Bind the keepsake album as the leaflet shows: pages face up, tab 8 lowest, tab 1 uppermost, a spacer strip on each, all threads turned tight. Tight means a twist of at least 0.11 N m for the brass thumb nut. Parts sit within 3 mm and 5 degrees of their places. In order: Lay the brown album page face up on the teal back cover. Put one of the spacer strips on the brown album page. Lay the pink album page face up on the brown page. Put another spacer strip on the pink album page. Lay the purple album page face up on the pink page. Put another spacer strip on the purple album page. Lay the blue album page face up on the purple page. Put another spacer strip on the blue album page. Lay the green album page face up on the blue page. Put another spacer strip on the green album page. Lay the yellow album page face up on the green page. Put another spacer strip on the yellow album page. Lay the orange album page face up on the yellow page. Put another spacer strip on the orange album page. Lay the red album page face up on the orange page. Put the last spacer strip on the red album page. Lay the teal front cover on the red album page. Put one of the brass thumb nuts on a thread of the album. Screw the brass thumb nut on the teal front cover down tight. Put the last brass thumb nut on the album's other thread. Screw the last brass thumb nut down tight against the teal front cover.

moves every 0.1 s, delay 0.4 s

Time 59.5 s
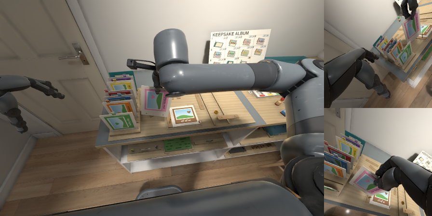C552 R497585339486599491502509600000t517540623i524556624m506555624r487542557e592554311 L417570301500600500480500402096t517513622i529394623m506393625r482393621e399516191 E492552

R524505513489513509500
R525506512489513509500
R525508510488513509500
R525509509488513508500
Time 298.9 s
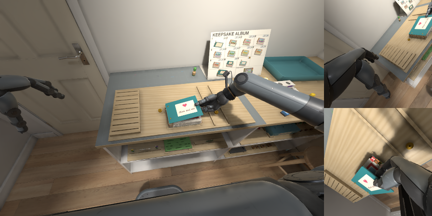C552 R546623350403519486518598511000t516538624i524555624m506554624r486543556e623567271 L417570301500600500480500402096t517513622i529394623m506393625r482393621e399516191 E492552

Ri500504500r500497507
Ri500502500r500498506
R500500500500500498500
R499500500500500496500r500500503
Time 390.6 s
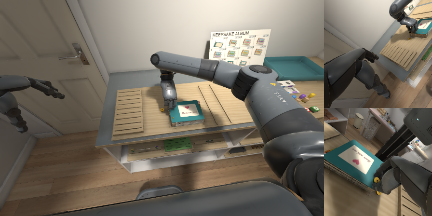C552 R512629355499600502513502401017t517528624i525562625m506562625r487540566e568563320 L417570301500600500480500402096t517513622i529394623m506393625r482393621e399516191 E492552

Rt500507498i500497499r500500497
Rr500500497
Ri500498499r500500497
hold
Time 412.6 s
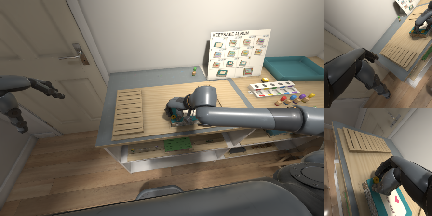C552 R514627336498600500424498565027t516525623i525569624m506569625r487541563e617566285 L417570301500600500480500402096t517513622i529394623m506393625r482393621e399516191 E492552

R501499500500465501500
R500499500500465501500
R500499500500464500500
R499498499500462500500
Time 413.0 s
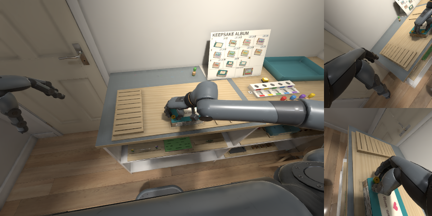C552 R514628336498600500407499537028t516524623i526569624m506569625r487540566e616559288 L417570301500600500480500402096t517513622i529394623m506393625r482393621e399516191 E492552

R499498499500458501500
R500499500500454501500
R500499500500451500500e469512529
R500499500500449499500
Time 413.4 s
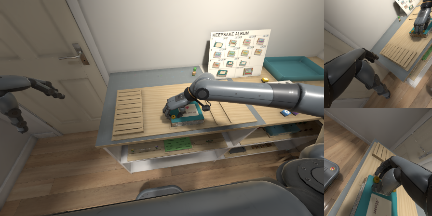C552 R515628336498600501401498484028t516524623i526569624m506569625r487540566e611558295 L417570301500600500480500402096t517513622i529394623m506393625r482393621e399516191 E492552

R500499500501448499500
R500500500501449500500e462504525
R501500500501449499500
R501500501501448499500e464499519
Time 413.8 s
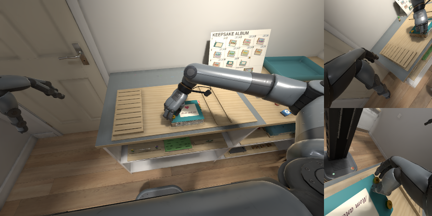C552 R514627336497600501429498430028t516524623i526569624m506569625r487540566e603562303 L417570301500600500480500402096t517513622i529394623m506393625r482393621e399516191 E492552

R500501501501454499500e470488516
R500502501501467498500e478481512
R501502500501482498500e487485507
R501501500500493499500
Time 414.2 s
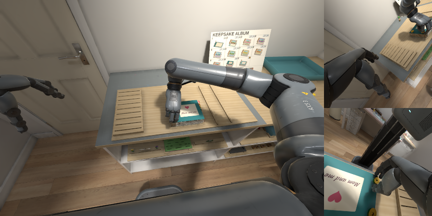C552 R515627336496600500498500400028t516524623i526569624m506569625r487540566e588565313 L417570301500600500480500402096t517513622i529394623m506393625r482393621e399516191 E492552

hold
hold
hold
R500500499t500504500i500496500m500495500
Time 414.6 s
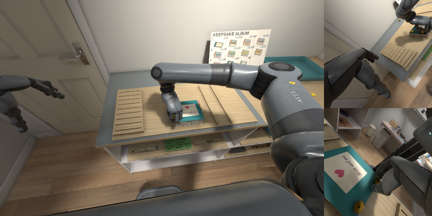C552 R515628336498600500539501408028t516524623i526569624m506569625r487540566e579559318 L417570301500600500480500402096t517513622i529394623m506393625r482393621e399516191 E492552

hold
R500500499t500504500m500495500
Rt500504500i500496500m500495500
Rm500495500
Rt500501500i500496500m500495500
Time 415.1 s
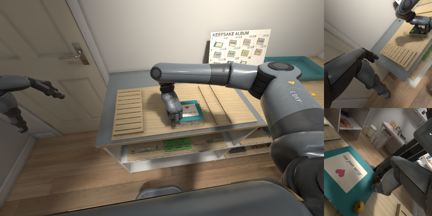C552 R515628336498600500539501408027t517525623i525569624m506568625r487540566e578559318 L417570301500600500480500402096t517513622i529394623m506393625r482393621e399516191 E492552

Rt500498500i500496500m500500499
Ri500496500m500501499
Ri500496500
R500500500500502500500t501504499i500500499m500496499
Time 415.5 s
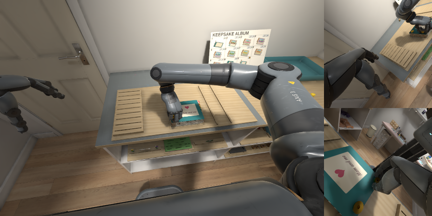C552 R515628336498600500539501408017t517529623i525563624m506562625r487540566e578559318 L417570301500600500480500402096t517513622i529394623m506393625r482393621e399516191 E492552

R500500500500512500500t501509498i500498499m500494499r500500498
R500500500500524500500t501506499i500499499m500496499r500500497e511499496
R500500500500537500500t500506499
R500500500499547500500i500497499m500496499r500500497
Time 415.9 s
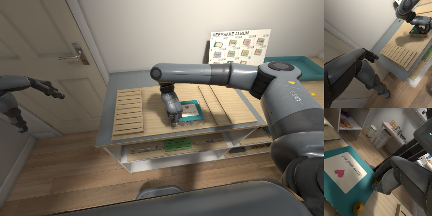C552 R515628336498600500538501408017t517528623i525560625m506562624r487540566e578559318 L417570301500600500480500402096t517513622i529394623m506393625r482393621e399516191 E492552

R500500500499553501500t500507499r500500497e535497482
R500500500499554500500t501508498i500496499m500495498
R500500500499554500500t501509498m500494498r500500497e538488475
R499501500500553500500i500495499
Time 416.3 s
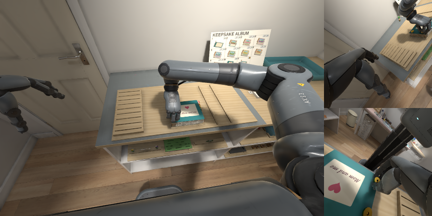C552 R515628336498600501497501400015t517530623i525561624m506561624r487540564e583559316 L417570301500600500480500402096t517513622i529394623m506393625r482393621e399516191 E492552

R499501500500548500500r500501497
R500501500500542501500
R500501501500535501500
R500501501499530500500r500501499
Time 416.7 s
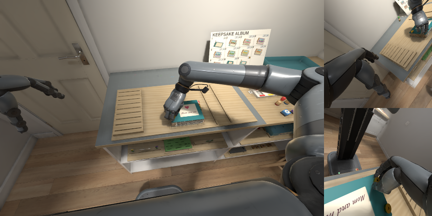C552 R514628336499600500426499432014t517531623i525561624m506561625r487540560e598556307 L417570301500600500480500402096t517513622i529394623m506393625r482393621e399516191 E492552

R501501501500528500500
R501501501500526500500e508492489
R501502501500525500500
R501502502500525500500
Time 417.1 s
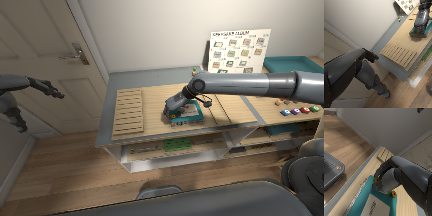C552 R514627336498600500400498491014t517530623i525561624m506560625r487542558e610550296 L417570302500600500480500402096t517513622i529394623m506393625r482393621e399516192 E492552

R501501502500527500500
R501502502500529500500
R501502501500528500500
R501502501500526500500
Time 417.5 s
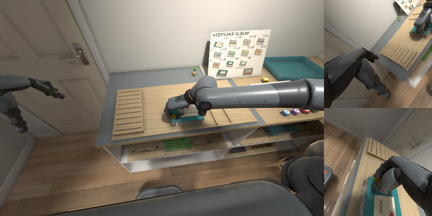C552 R514628336498600500404498528014t517530623i525561625m506560625r487542557e614549292 L417570302500600500480500402096t517513622i529394623m506393625r482393621e399516192 E492552

R501502502500517500500
hold
R501502502500501499500
hold
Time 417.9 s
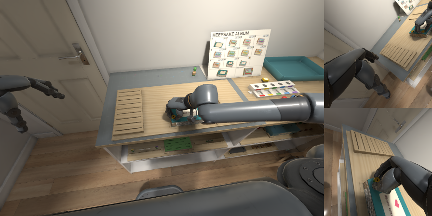C552 R514628335497600500420498560014t517530623i525561625m506560625r487542557e616554289 L417570301500600500480500402096t517513622i529394623m506393625r482393621e399516192 E492552

Rt500507498i500497499m500496498
Rt500503500i500499500m500499500
Rt500499500i500501500m500501500
Rt500499500i500502500m500502500
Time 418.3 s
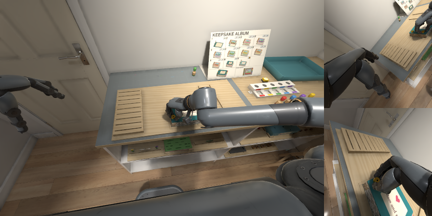C552 R514628336497600500427498568014t517530624i525560624m506560625r487542557e616557289 L417570302500600500480500402096t517513622i529394623m506393625r482393621e399516192 E492552

Rt500499500i500503500m500502500
R501501500t500498500i500503500m500503500
Rt500495500i501507500m500507500r500499501
Rt500494500m500507500r500499505
R500500500t500496500i500504500
Rt500500499r500499506
Rt500502500r500499505
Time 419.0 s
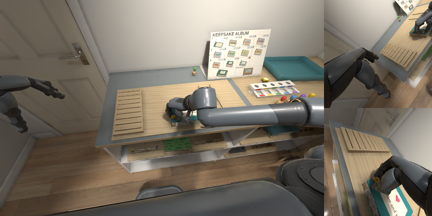C552 R514628336498600500427498568019t517527624i525563625m506562625r487542557e616557288 L417570301500600500480500402096t517513622i529394623m506393625r482393621e399516191 E492552

R500498500500498500500
R500497500500494500500
R500498500500487500500r500500501
R500499500500480500500r500500501
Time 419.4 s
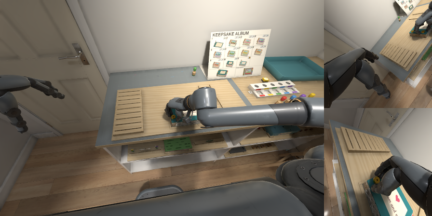C552 R514628336498600500427498568030t517523624i526569625m506569625r487541562e616557288 L417570301500600500480500402096t517513622i529394623m506393625r482393621e399516191 E492552

R501499500500473500500
R501500500500468500500
R500499500500467501500
R499499500500468501500
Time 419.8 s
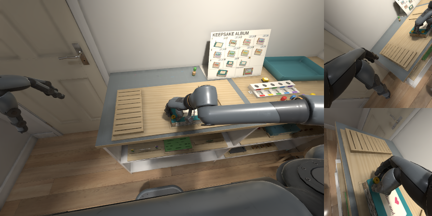C552 R514627336498600500420498560028t517524624i526569625m506569625r487540566e616555289 L417570301500600500480500402096t517513622i529394623m506393625r482393621e399516191 E492552

R499499499500467500500
R500499499500465500500
R500499500500460500500
R500499500500455500500e477514525
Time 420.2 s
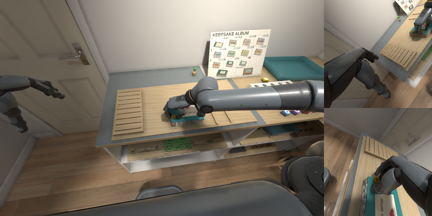C552 R514627336498600500401498515028t517524624i526569625m506569625r487540567e612547294 L417570301500600500480500402096t517513622i529394623m506393625r482393621e399516191 E492552

R500499499500451500500
R500499500501448500500e466511528
R500500500501446500500
R501500500501445499500
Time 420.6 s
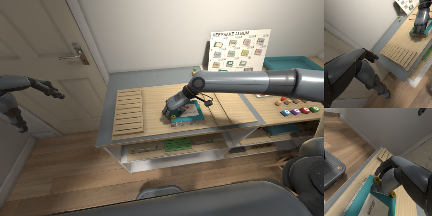C552 R514627336498600501408498460028t517524624i526569625m506569625r487540567e604552302 L417570301500600500480500402096t517513622i529394623m506393625r482393621e399516191 E492552

R501500500501447498500e462505521
R501500501501450498500
R501500501501462499500
R501500501501475499500
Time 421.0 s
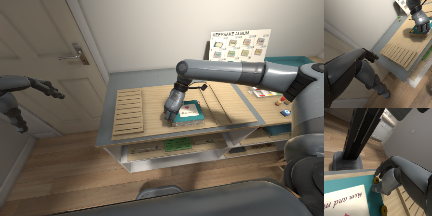C552 R514627335496600501453499412028t517524624i526569625m506569625r487540567e594555310 L417570301500600500480500402096t517513622i529394623m506393625r482393621e399516191 E492552

R501502500501484499500
R501503500500488499500e492499503
R500502500500493499500
hold
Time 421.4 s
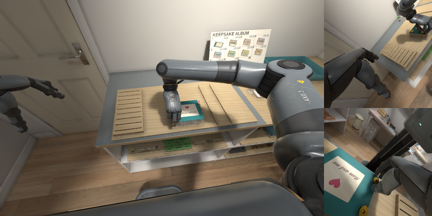C552 R515627336496600500521501402028t517524624i526569625m506569625r487540567e581557317 L417570301500600500480500402096t517513622i529394623m506393625r482393621e399516191 E492552

hold
hold
hold
hold
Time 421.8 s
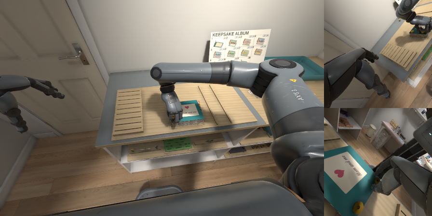C552 R515628336497600500539501408028t517524624i526569625m506569625r487540567e578557318 L417570301500600500480500402096t517513622i529394623m506393625r482393621e399516191 E492552

Rt500506500i500495500m500495500
R499501500
Ri500495500m500495500
R500500500t500505500i500495500m500495500
Rt500500499i500495500m500495500
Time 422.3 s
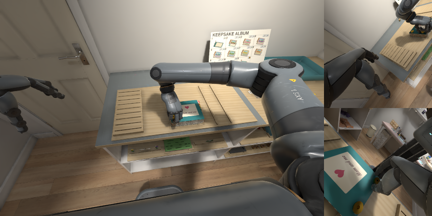C552 R515628336498600500539501408028t517524624i526569625m506569625r487540567e578557318 L417570301500600500480500402096t517513622i529394623m506393625r482393621e399516191 E492552

Ri500495500m500495500
Rt500504499i500499499m500499499
Rt501509499i500498499m500498499r500500499
Rt501514497i500497498m500497498r500500497
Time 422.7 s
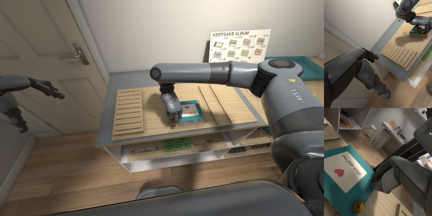C552 R514628336498600500539501408017t517530624i525563625m506563625r487540567e577557318 L417570301500600500480500402096t517513622i529394623m506393625r482393621e399516191 E492552

Ri500495499m500496498
Rm500495498r500500497
Ri500494498r500500497
Rr500500497
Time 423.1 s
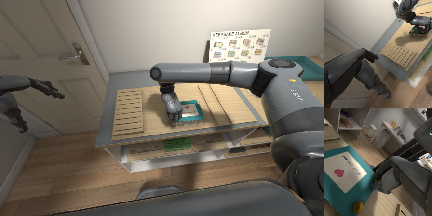C552 R514628336498600500539501408015t517530624i525562625m506562625r487540566e577557318 L417570301500600500480500402096t517513622i529394623m506393625r482393621e399516191 E492552

Rr500500497
hold
Rr500501497
hold
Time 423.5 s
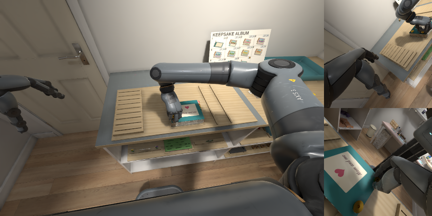C552 R514628336498600500539501408014t517532624i525562625m506562625r487540563e577557318 L417570301500600500480500402096t517513622i529394623m506393625r482393621e399516191 E492552

hold
R500500499500505500500r500501498
R500500499500516500500
R500500499500529500500
R500500499499541500500e524498490
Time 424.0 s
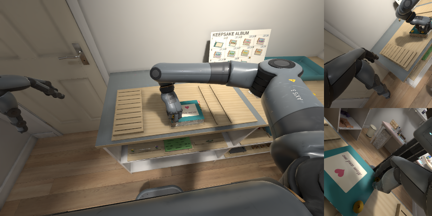C552 R514628336498600500539501408014t517531624i525562624m506562625r487541558e577557318 L417570301500600500480500402096t517513622i529394623m506393625r482393621e399516191 E492552

R500500499499549500500
R499500499499552500500
R499500499499553500500e538493477
R499500499499553501500
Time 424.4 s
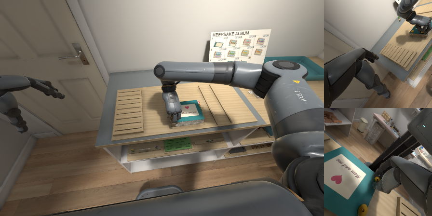C552 R514628336498600501509501400014t516531624i525562624m506562625r487542556e584557316 L417570301500600500480500402096t517513622i529394623m506393625r482393621e399516191 E492552

R499500499500551501500
R499500500500545500500e526485476
R499500500499538500500
R499501501499532500500
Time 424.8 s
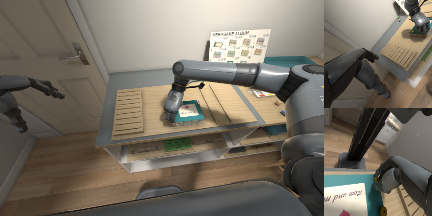C552 R514628335499600500444499417014t516531624i525562624m506561625r487542556e595556309 L417570301500600500480500402096t517513622i529394623m506393625r482393621e399516191 E492552

R499501501500528501500
R499500501500526501500
R500501501500525500500
R500501502500524500500
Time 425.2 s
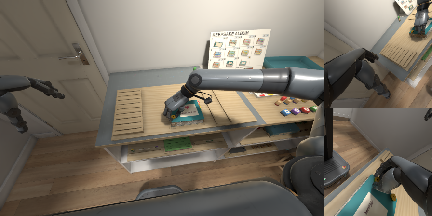C552 R514628335499600500404499471014t516531624i525562624m506561625r487542556e607550300 L417570301500600500480500402096t517513622i529394623m506393625r482393621e399516192 E492552

R499501502500524500500
R500501501500526500500
R500501501500527500500
R500501502500527500500
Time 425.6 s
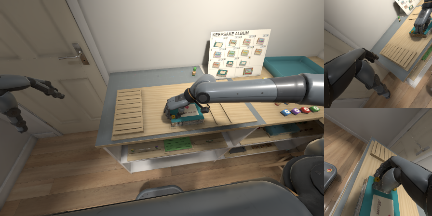C552 R514628335498600500401498510013t516531624i525562624m506561625r487542556e612547294 L417570302500600500480500402096t517513622i529394623m506393625r482393621e399516192 E492552

R500501502500521500500
R500501502500511500500
hold
hold
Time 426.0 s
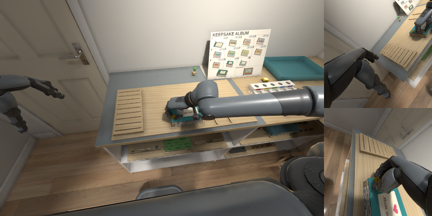C552 R514628335498600500411498546014t516531624i525561624m506561625r487542556e615550290 L417570301500600500480500402096t517513622i529394623m506393625r482393621e399516191 E492552

R500501502500510499500
R500501502500521499500
R500501502500529499500
R500502502500534499500e492520510
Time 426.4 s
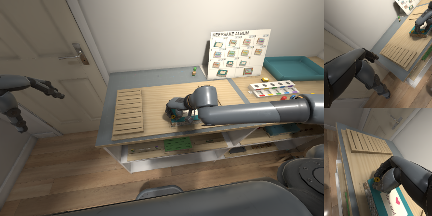C552 R514628335497600500422498563014t516531624i525561624m506561625r487542556e615554289 L417570302500600500480500402096t517513622i529394623m506393625r482393621e399516192 E492552

R501501502500537500500
R501501502500538499500t503512497i500496499m500495498r500501500
R501501502499538499500
R501501502499537499500
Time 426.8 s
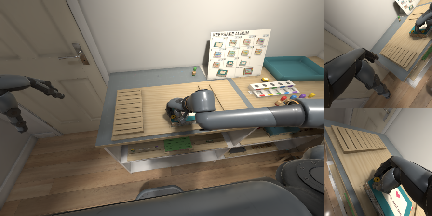C552 R514628335498600500441499581014t516531624i525561624m506561624r487542556e615559290 L417570302500600500480500402096t517513622i529394623m506393625r482393621e399516192 E492552

R501501502500532498500e473521519
R501501501500526498500
R501501501500516499500
hold
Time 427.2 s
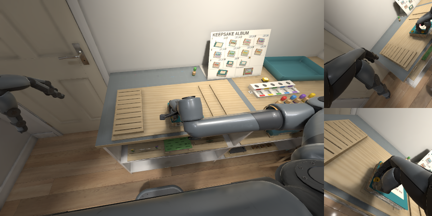C552 R514627336497600500492500600014t517531624i525561624m506561624r486543556e608570296 L417570301500600500480500402096t517513622i529394623m506393625r482393621e399516192 E492552

R501501501
hold
Rt501509498i500497500m500497499
Rt500503500i500499500m500499500
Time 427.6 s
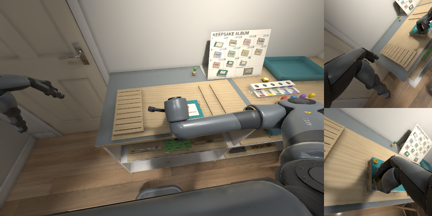C552 R514627336497600501530500595014t517531624i525561624m506560624r486543556e599577301 L417570301500600500480500402096t517513622i529394623m506393625r482393621e399516191 E492552

R501501501499500499500t500499500i500501500m500501500
Rt500499500m500501500
Rt500499500i500502500m500502500
Rt500498500i500503500m500503500
Rt500495499i501506500m500507500r500499502
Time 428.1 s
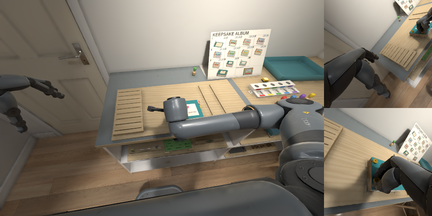C552 R514627336497600501531500595014t517530624i525561625m506561624r486543556e599577302 L417570301500600500480500402096t517513622i529394623m506393625r482393621e399516191 E492552

Rr500499505
Rt500497499r500497506
Rt500499500r500498506
Rt500501500i500501500r500499505
